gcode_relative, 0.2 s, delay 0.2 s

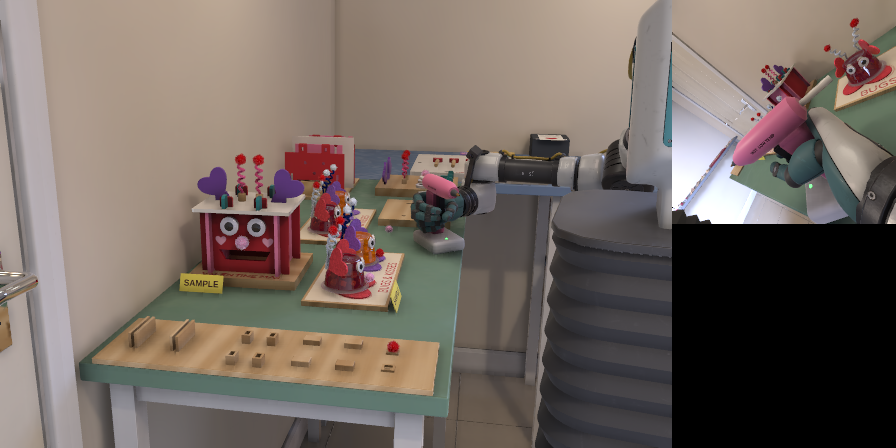R 409 -250 82, -27 96 -7, 96 27 3, 1, tips 15 20 124, 20 36 109, 5 36 103, -8 23 74, -17 25 84. Base. Camera 84 1068 434, 36 -90 -27, -93 -37 0

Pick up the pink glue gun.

G91 G1 X5.3 Y-2.5 Z15.1 A-2.2 B-2.0 C-0.5 S0.0
M100 (thumb) 1.0 -1.4 0.4
M100 (index) 0.0 -0.8 -1.1
